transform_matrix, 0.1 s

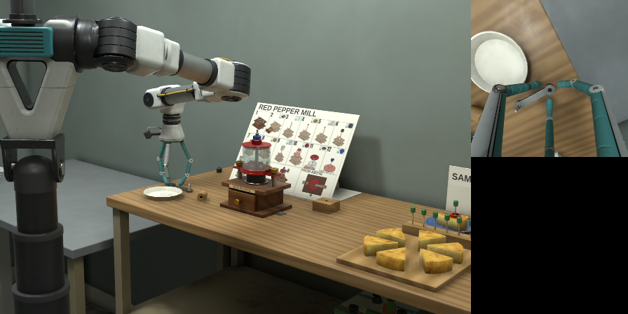R 567 -289 15, 0 0 -100, 97 -22 0, 39, tips 0 -26 200, 23 13 199, -23 13 199. Base. Camera -1521 -477 566, 98 -1 -21, -1 -100 1
matrix: 0.224 0.975 -0.002 0.567 0.975 -0.224 -0.001 -0.289 -0.001 -0.002 -1.000 0.015; gripper: 0.039; thumb: 0.000 -0.026 0.200; index: 0.023 0.013 0.199; middle: -0.023 0.013 0.199
base: 0.000 0.000 0.000

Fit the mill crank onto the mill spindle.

matrix: 0.224 0.974 0.000 0.568 0.974 -0.224 -0.001 -0.290 -0.001 0.000 -1.000 0.012; index: 0.022 0.013 0.199; middle: -0.023 0.014 0.200
